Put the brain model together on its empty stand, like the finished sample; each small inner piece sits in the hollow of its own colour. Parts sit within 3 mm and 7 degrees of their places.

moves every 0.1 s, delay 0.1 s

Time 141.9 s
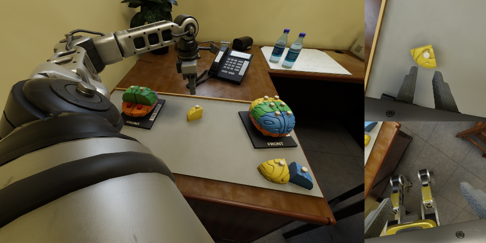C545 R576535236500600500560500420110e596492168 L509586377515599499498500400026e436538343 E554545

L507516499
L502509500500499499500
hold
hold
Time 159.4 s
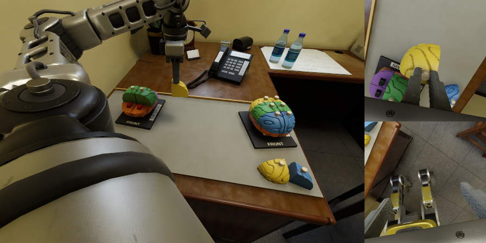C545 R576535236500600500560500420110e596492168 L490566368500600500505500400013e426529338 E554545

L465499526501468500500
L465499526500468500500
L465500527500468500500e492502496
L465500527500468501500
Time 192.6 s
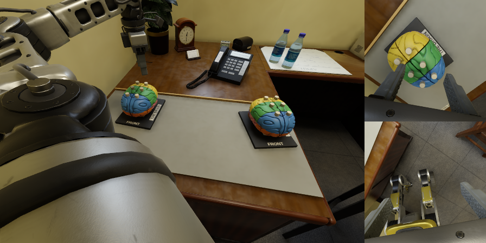C545 R576535236500600500560500420110e596492168 L460566383500600501532501405062e415527328 E554545

L504497480499533500519e494501494
L504498480500532500500e493501493
L504499480500532500500
L504500480499532500500
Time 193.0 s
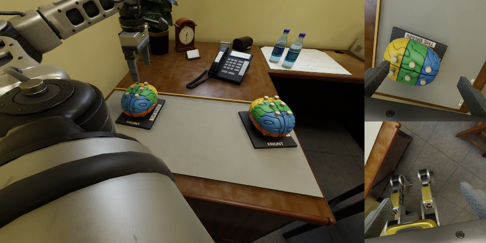C545 R576535236500600500560500420110e596492168 L462564374500600501482501402110e412528325 E554545

L505501481499532500500
L504502482500530500500
L503505486500523500500
L501507491500514500500
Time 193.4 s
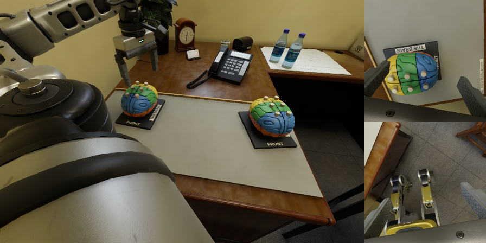C545 R576535236500600500560500420110e596492168 L464565365500600500439500421110e409528322 E554545

L501505496499506500500
L500502499
L500500500500500500500
hold
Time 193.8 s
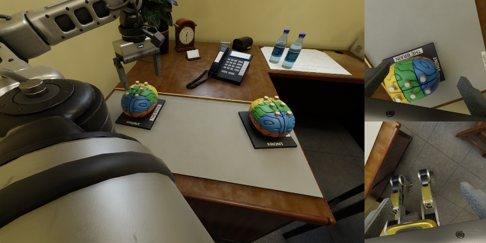C545 R576535236500600500560500420110e596492168 L464567363500600500429500430110e408527320 E554545

hold
hold
hold
hold
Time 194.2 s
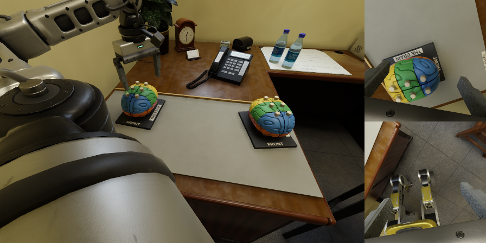C545 R576535236500600500560500420110e596492168 L464566363500600500429500430110e408527320 E554545

hold
hold
hold
hold
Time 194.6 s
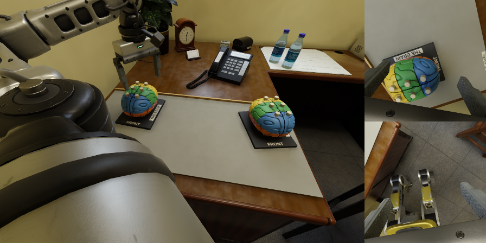C545 R576535236500600500560500420110e596492168 L464566363500600500429500430110e408527320 E554545

done
